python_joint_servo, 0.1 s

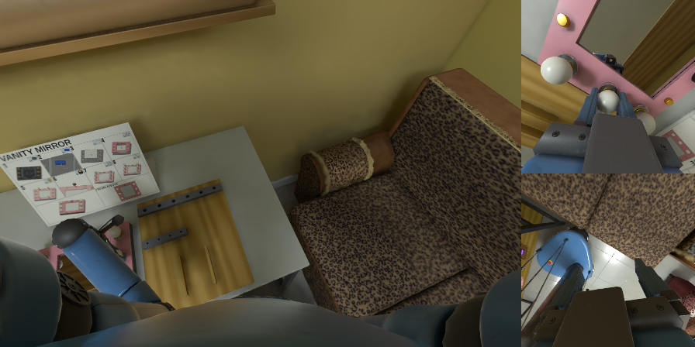R joints 99 -8 117 0 -109 -76, 31 -511 116, 0 0 -100, -40 -92 0, 94. L joints 54 -3 104 0 -101 85, 277 485 72, 0 0 -100, 65 76 0, 36. Torso joints 772. Base. Camera 100 3 884, 54 3 -84, 5 -100 0
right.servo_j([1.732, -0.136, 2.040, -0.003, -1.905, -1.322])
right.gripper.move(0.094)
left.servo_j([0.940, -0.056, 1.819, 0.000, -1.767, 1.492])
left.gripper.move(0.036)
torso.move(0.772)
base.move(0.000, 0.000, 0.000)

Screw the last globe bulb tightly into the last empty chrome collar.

right.servo_j([1.732, -0.137, 2.042, -0.003, -1.905, -1.322])
left.servo_j([0.941, -0.055, 1.817, -0.001, -1.766, 1.038])
left.gripper.move(0.031)
